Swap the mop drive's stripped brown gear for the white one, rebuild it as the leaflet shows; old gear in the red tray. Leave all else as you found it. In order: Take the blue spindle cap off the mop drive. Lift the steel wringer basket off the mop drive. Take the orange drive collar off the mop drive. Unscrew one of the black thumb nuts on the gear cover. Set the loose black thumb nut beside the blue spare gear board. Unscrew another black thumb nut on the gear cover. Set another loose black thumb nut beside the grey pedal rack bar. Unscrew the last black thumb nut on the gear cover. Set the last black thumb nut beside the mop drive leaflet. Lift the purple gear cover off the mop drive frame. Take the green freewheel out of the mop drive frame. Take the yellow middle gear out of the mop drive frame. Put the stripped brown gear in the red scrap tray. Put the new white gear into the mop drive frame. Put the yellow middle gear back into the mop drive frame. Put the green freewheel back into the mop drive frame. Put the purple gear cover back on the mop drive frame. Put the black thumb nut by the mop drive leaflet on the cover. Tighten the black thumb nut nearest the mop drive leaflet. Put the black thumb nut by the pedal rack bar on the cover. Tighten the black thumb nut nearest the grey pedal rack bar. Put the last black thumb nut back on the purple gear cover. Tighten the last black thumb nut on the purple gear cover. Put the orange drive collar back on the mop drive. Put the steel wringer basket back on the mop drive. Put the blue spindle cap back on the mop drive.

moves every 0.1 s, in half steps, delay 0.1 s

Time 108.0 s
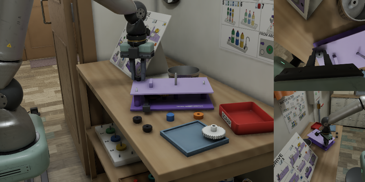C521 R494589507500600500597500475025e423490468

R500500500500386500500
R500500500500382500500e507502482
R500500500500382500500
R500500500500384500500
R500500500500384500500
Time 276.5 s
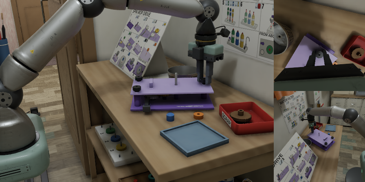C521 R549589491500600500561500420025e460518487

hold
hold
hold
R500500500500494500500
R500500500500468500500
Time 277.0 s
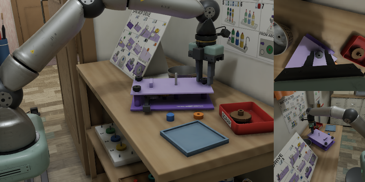C521 R549589491500600500561500421036e460518487

R500500500500436500500
R498500500500410500500
R500500500500392500500
R500500500500384500500
R500500500500384500500
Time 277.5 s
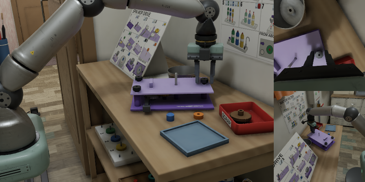C521 R549589491500600500599500485036e460517483

R500498500500384500500
R500500500500384500500
R500500500500384500500
R500500500500384502500
R500500500500382502500
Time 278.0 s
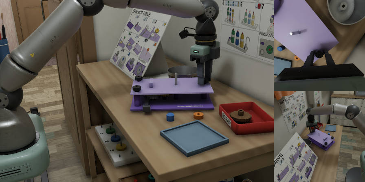C521 R549589491500600500557500582036e461516477

R500500500500382500500
R500498500500384500500
R500500500500384500500
R500502500500384500500
R500500500500382500500
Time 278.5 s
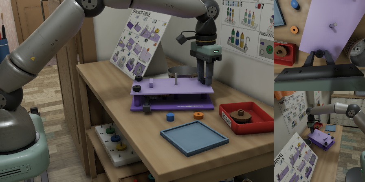C521 R549589491500600500442500581036e462516470

R500500500500382500500
R500500500500384500500
R498500500500384500500
R500500500500384500500
R500498500500384500500
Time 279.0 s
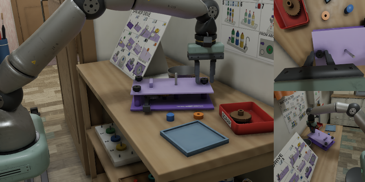C521 R549589491500600500401500483036e464517463

R500500500500382500500
R500500500500382500500
R500500500500386500500
R500500500500402500500
R500500500500422500500
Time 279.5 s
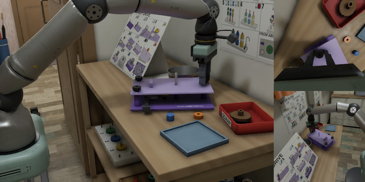C521 R549589491500600500459500409036e465519459

R500500500500454500500e506508487
hold
hold
hold
R500500500500500500464
hold
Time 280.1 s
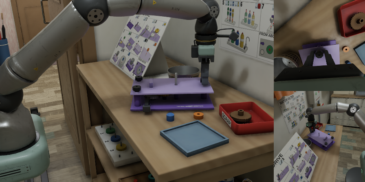C521 R549589491500600500486500401036e466520456

R500500500
hold
R500500500500506500500
R500500500500534500500
R500500500500564500500
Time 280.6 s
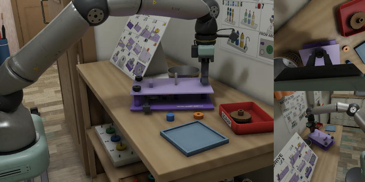C521 R549589491500600500481500402025e466520456

R500500500500590500500
R500500500500608500500
R500500500500616500500
R500500502500616500500
R500500502500616500500
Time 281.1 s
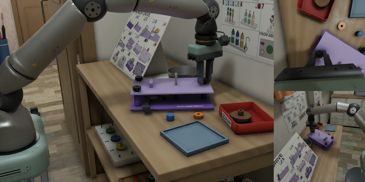C521 R549589491500600500409500458025e465518461

R500500502500618500500
R500500502500618500500
R502500502500616500500
R502500502500616500500
R502500502500616500500
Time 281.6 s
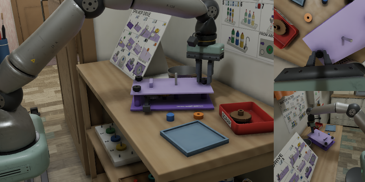C521 R549589491500600500422500563025e463516468

R502500502500618500500
R502500502500616500500
R502500502500616500500
R502500500500618500500
R502500500500618500500
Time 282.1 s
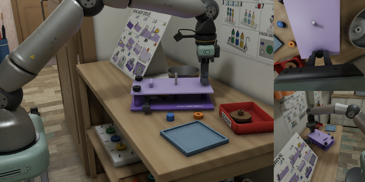C521 R549589491500600500522500597025e461516474

R502500500500616500500
R502500500500616500500
R502500500500616500500
R502500500500616500500
R502500500500618500500
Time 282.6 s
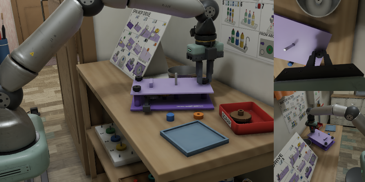C521 R549589491500600500599500512025e460517482

R502500500500618500500
R502500500500614500500
R502500500500598500500
R500500500500578500500
R500500500500546500500
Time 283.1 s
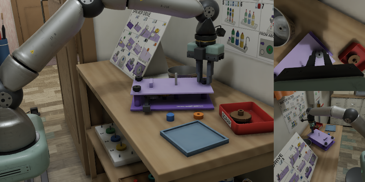C521 R549589491500600500570500429025e460518487

hold
hold
hold
R500500500500500500511
hold
hold
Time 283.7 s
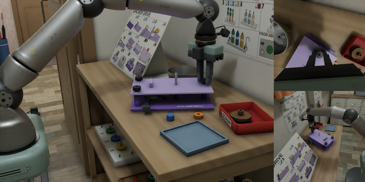C521 R549589491500600500560500420034e460518488

hold
R500500500500482500500
R500500500500452500500
R500500498500422500500
R500500498500398500500
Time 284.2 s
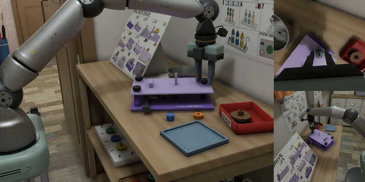C521 R549589491500600500578500438036e460518486

R500500500500386500500
R500500500500384500500
R500500500500384500500
R500500500500384500500
R500500500500384500500
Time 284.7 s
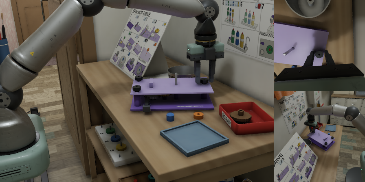C521 R549589491500600500592500540036e460516479

R500500500500384500500
R500500500500384500500e507498470
R500500500500382500500
R500500500500382500500
R500500502500384500500
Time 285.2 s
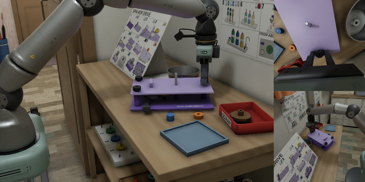C521 R549589491500600500515500599036e461516473

R500500500500384500500
R500500500500384500500
R500500500498384500500
R500500500498384500500
R500500500500382500500
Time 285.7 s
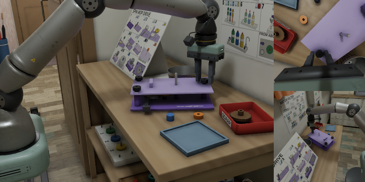C521 R549589491500600500418500557036e463516468

R500500498500382500500
R500500500500384500500
R500500500500384500500
R500500500500384500500
R500502500500384500500
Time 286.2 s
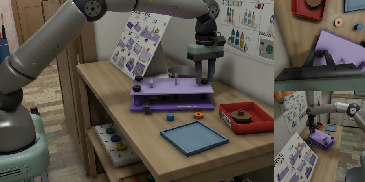C521 R549589491500600500413500451036e465518462

R500502500500392500500
R500500500500408500500
R500498500500438500500
R500500500500472500500
hold
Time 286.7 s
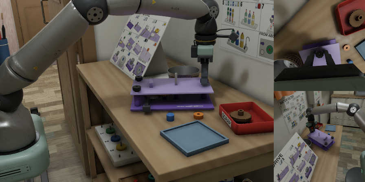C521 R549589491500600500486500401036e466520457

hold
hold
R500500500500502500464
hold
hold
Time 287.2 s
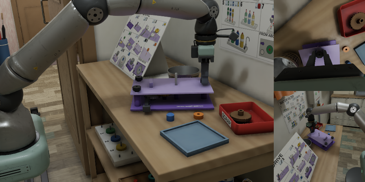C521 R549589491500600500486500401025e466520457

hold
R500500500500516500500
R500500500500548500500
R500500500500578500500
R500500500500602500500
R500500500500614500500
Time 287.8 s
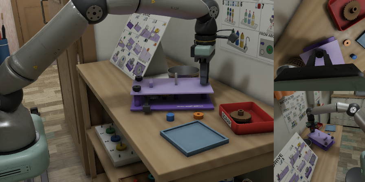C521 R549589491500600500454500411025e465519459

R500500502500616500500
R500500502500616500500e497496515
R500500502500616500500
R500500502500616500500
R502500502500616500500
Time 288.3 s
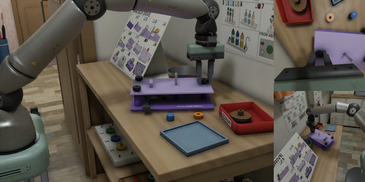C521 R549589491500600500400500501025e464517464

R502500502500618500500
R502500502500618500500
R502500502500616500500
R502500502500616500500
R502500502500616500500
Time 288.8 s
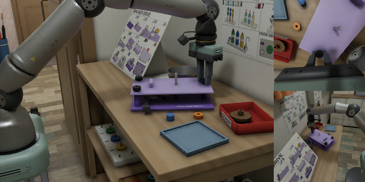C521 R549589491500600500457500590025e462516470

R502500500500618500500
R502500500500618500500
R502500500500616500500
R502500500500616500500
R502500500500616500500
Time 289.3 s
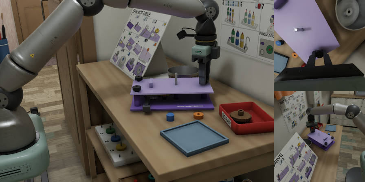C521 R549589491500600500562500578025e461516477

R502500500500618500500
R502500500500618500500
R502500500500616500500
R502500500500616500500
R502500500500608500500
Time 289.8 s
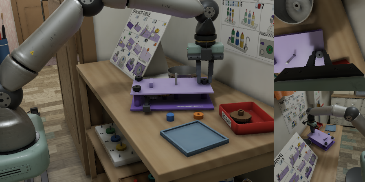C521 R549589491500600500598500478025e460517483

R500500500500592500500
R500500500500562500500
R500500500500528500500
hold
hold
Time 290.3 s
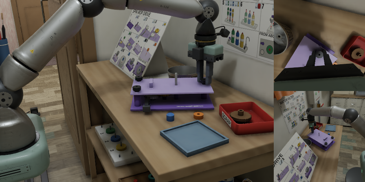C521 R549589491500600500560500420025e459518487

R500500500500500500511
hold
hold
hold
R500500500500494500500
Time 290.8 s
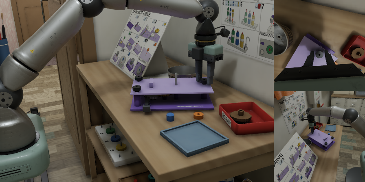C521 R549589491500600500560500420036e459518487

R500500500500466500500
R500500500500436500500
R500500498500410500500
R500500500500392500500
R500500500500386500500
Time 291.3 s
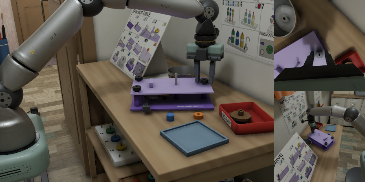C521 R549589491500600500593500463036e460517485

R500500500500384500500
R500500500500382500500
R500500500500382500500
R500500500500384500500
R500500500500384500500
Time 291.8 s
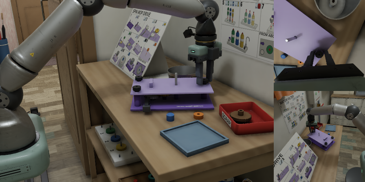C521 R549589491500600500566500575036e461516477

R500500500500384500500
R500500500500384500500
R500500500500384500500
R500500500498382500500
R500500500500382500500
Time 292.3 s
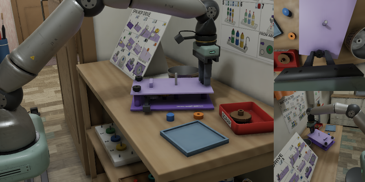C521 R549589491500600500461500592036e462516471

R500500500500384500500
R500500498500384500500
R500500502500382500500
R500500500500384500500
R500500500500384500500
